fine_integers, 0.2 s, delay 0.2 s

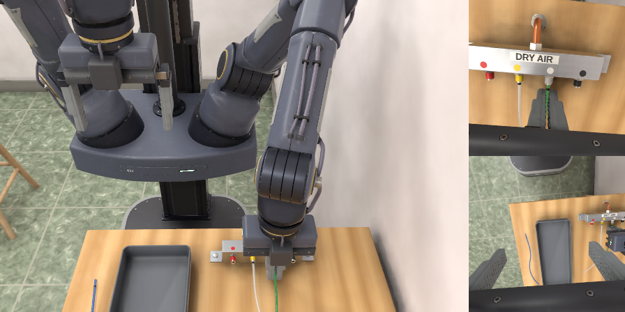R 446 16 295, 0 0 -100, 0 100 0, 110. L 515 237 25, 1 0 -100, 0 100 0, 3. Camera 926 162 646, -75 1 -66, 2 100 0
44587,1563,29490,-10,-31387,20,11000,51535,23744,2512,-23,31294,-72,284

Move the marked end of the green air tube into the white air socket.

44539,1573,29518,-8,-31403,8,11000,50656,23717,2532,-7,31386,-80,0
